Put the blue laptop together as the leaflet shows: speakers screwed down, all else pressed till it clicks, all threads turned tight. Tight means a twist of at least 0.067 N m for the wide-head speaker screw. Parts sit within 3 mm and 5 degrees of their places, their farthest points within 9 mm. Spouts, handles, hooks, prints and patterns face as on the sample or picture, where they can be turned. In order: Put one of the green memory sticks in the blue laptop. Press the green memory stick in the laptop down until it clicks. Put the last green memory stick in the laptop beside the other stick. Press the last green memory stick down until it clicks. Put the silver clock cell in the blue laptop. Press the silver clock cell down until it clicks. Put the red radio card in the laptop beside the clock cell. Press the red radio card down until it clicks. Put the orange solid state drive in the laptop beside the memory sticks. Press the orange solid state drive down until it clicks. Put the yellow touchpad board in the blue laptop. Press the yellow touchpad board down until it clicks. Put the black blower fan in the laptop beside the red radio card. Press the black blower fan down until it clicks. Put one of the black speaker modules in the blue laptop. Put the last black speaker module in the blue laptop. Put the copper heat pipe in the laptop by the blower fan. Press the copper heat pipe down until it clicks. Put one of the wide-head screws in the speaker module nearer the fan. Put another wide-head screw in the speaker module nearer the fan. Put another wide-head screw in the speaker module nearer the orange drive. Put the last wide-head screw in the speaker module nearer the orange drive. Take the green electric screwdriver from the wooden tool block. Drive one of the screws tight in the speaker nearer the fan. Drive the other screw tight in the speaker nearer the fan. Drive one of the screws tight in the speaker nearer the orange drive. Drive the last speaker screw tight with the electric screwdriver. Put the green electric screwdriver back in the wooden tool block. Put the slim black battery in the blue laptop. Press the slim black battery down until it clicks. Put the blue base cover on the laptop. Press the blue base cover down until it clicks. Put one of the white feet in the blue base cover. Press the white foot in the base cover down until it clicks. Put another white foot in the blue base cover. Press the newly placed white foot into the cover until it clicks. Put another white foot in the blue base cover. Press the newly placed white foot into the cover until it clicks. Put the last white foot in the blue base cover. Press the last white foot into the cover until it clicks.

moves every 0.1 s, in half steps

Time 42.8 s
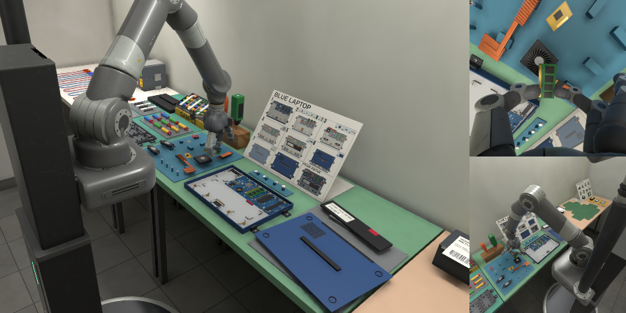C528 R491671575500600500534500594021t500476658i530620660m500520660r470618662e450525528

R538500428498562499500
R539500427498562499500e502492491
R539500427500562500500e502492491
R538500428500564500500e507494491
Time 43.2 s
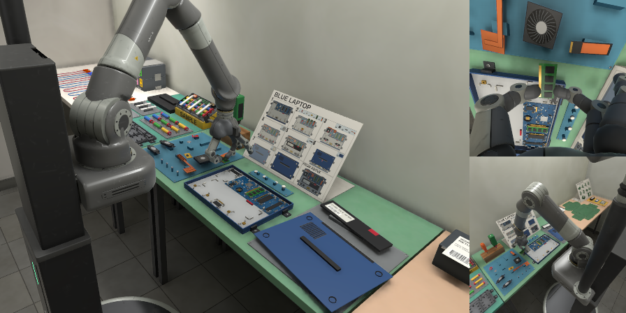C528 R499671560501600499570500571021t500476658i530620660m500520660r470618662e451523525

R539500427498564499500
R541500428498562499500
R540500429498562499500
R540500429498564499500
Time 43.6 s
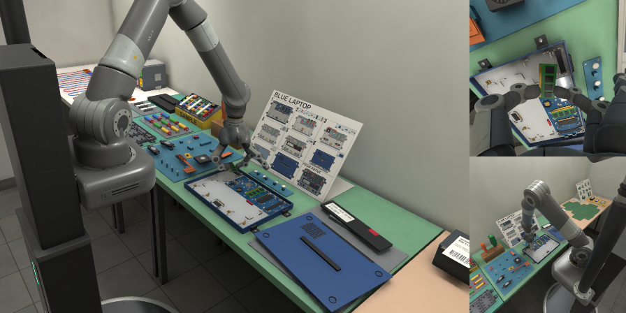C528 R509671542501600499597500523021t500476658i530620660m500520660r470618662e454522522

R541502431501564498500
R543504432501562498500
R547506433498562499500
R552506437498564499500
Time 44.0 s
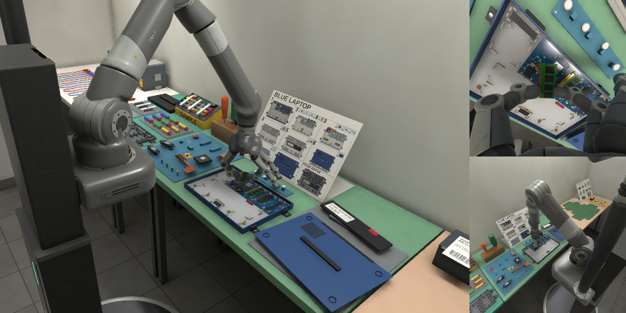C528 R518672527501600498596499474021t500476658i530620660m500520660r470618662e459523521

R554506441500564497500
R553508442500560497500
R549510450500554497500
R541514461501546498500e527528511
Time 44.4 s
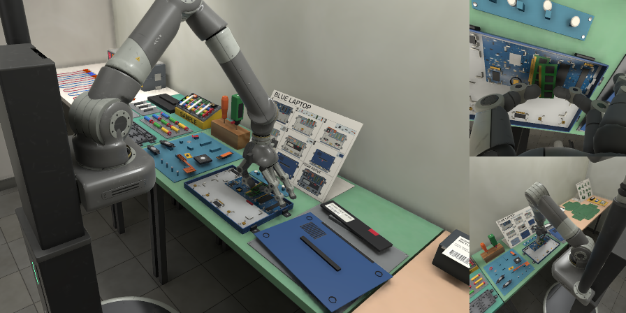C528 R529673516501600498577498437021t500476658i530620660m500520660r470618662e466529523

R525520474501528498500
R511522489500512497500
R504514495
R501504498500500500500
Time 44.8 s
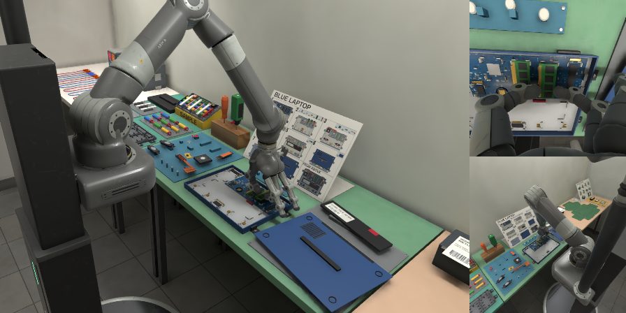C528 R533677511502600498564497423021t500476658i530620660m500520660r470618662e470533524

hold
hold
hold
hold
R499500502
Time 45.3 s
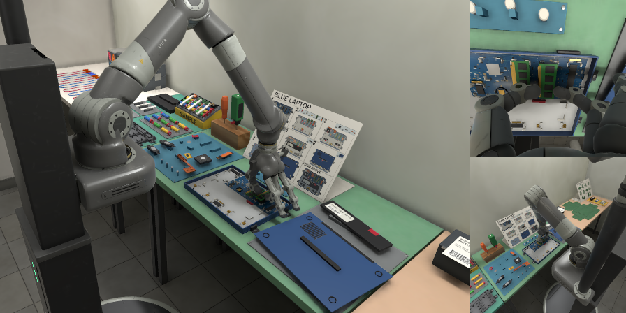C528 R534678511502600498564498423021t500476658i530620660m500520660r470618662e470533524

hold
hold
hold
R500506497
R501514496
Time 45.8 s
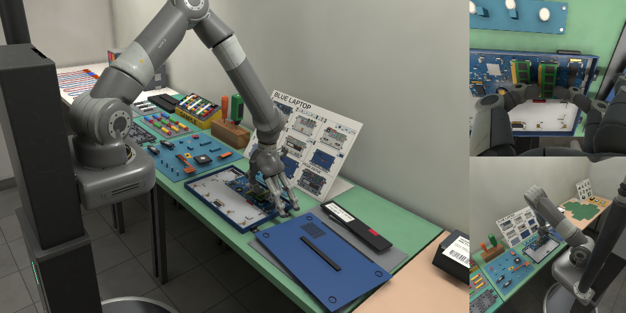C528 R533678511502600498564498423021t500476658i530620660m500520660r470618662e470533524

R501516498
R500512500
hold
hold
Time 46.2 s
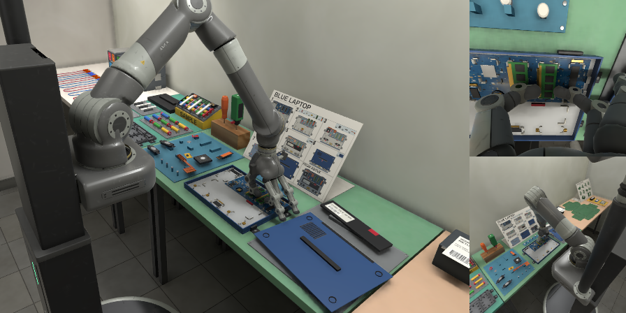C528 R534681511502600498564498423021t500476657i530620660m500520660r470618662e472535524

Rt500502499m500496498r500502498
Rt500501500m500499500r500501499
Rt500499500m500501500r500500501
Rt500497500m500502500r500499501
Rm500503500
hold
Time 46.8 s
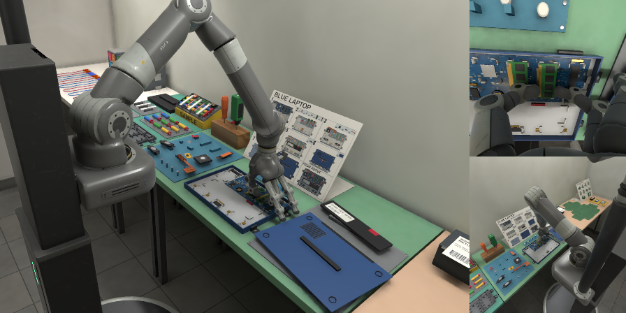C528 R533681511502600498564498423024t500474657i530620660m500522660r470618662e472535524

hold
Rt500498500
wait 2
Rt500498501
R500498500
R500496500
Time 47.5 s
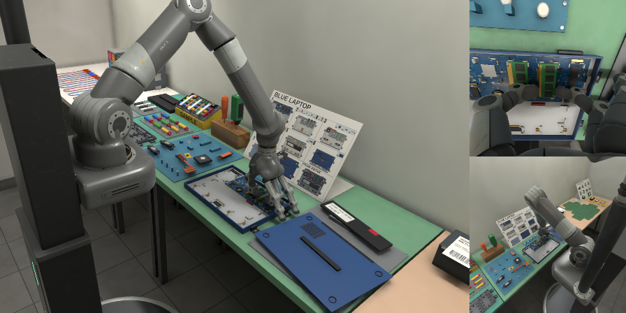C528 R533680511501600498564498423028t500472657i530620660m500523660r470618662e472534524

R500492500t500499501
R500488500t500501500i500502499m500501500r500503498
Ri500503498r500505497
Ri500503498r500505496
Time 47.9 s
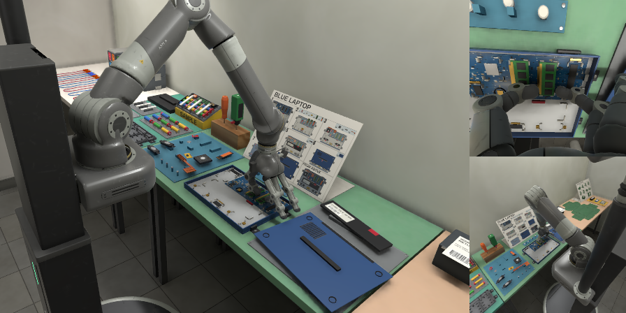C528 R533679511502600498564498423029t500472658i530623658m500524660r470623659e471533524

Rt500501500
Ri500501499
R503500500r500501499
R512498497498502499500
R522498494497502498500
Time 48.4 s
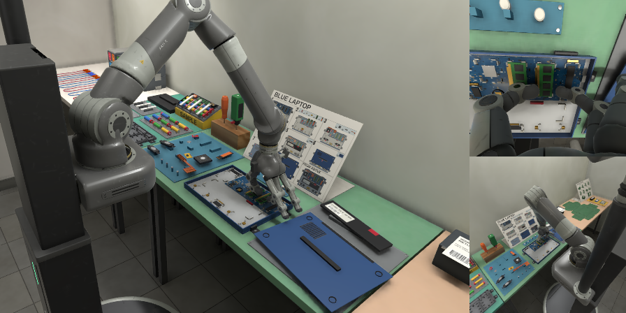C528 R535679510502600498564497423028t500473657i530624657m500524660r470624657e471534524

R529498495495500496500
R533498493495500496500
R528502494497500498500
R518506496
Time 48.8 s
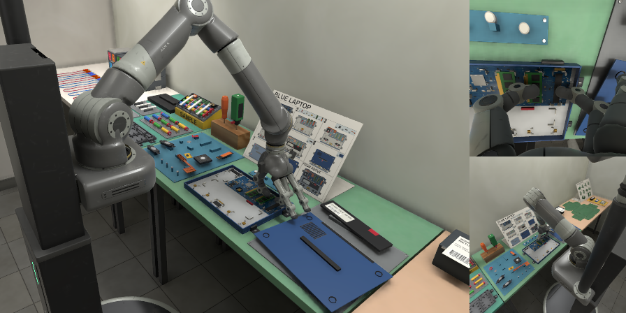C528 R542679509504600494563493423028t500473657i530624657m500524660r470624657e473537526

R508508499
R503508500
R498510499t500500501
R498514499
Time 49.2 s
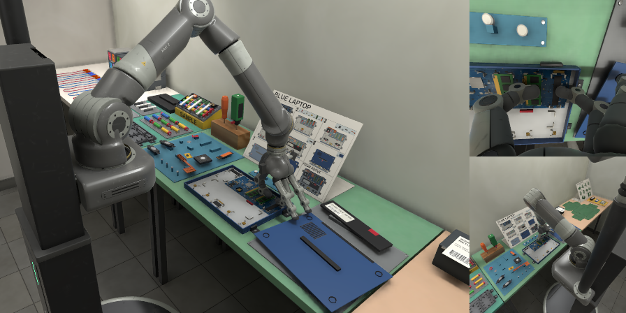C528 R542680509504600495564494423027t500474656i530624657m500524660r470624657e474538526

R500516497498500499500
R501520498t500499503
R502524497t500498504
R502526497
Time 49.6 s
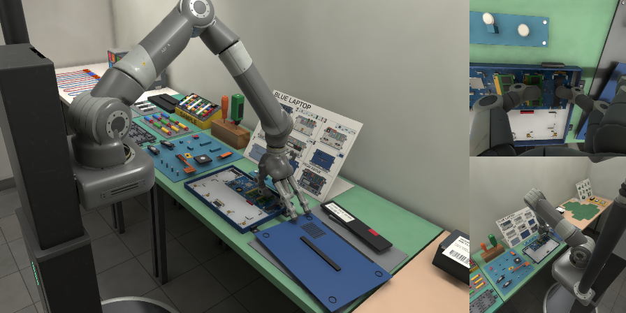C528 R542680509504600496564494423026t500476654i530624657m500524660r470624657e474538526

R504530495t500497507
R504532495
Rt500496508
Rt500495509
